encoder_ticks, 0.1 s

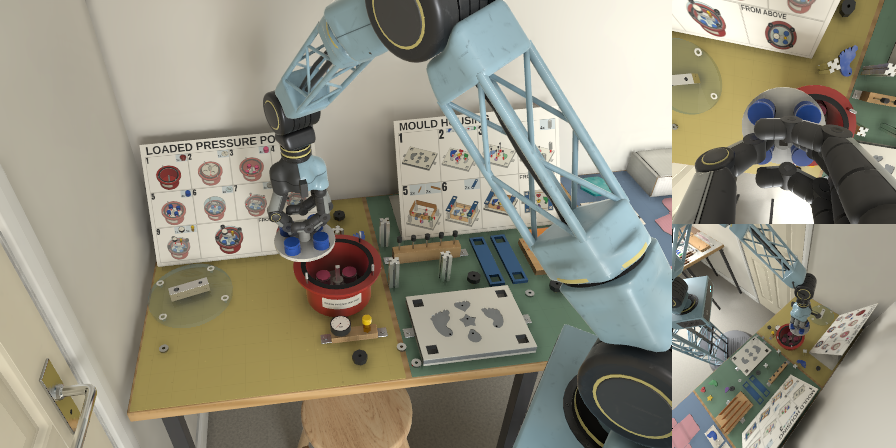R joints 8 38 -13 97 11 46 109, 725 -205 200, 0 0 -100, -70 -72 0, 20, tips 0 -23 176, 30 -20 143, 0 20 179, -30 -20 143. Torso joints 559. Camera 137 536 974, 43 -64 -64, -85 -53 -4
2138,2479,1904,3156,2170,2569,3283,20,0,-23,176,30,-20,143,0,20,179,-30,-20,143,559

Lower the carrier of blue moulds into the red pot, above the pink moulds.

2154,2452,1887,3244,2190,2512,3290,5,0,-15,174,30,-20,143,0,7,174,-30,-21,143,559
